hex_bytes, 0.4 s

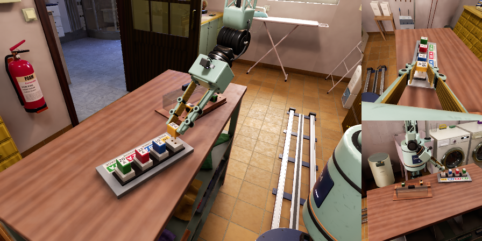R 4 408 590, -53 70 -48, -68 -1 74, 39. Base. Camera 1365, 2 56 83, 100 -3 0

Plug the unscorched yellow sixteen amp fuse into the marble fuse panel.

7CB8018368117FD7FACED800800800
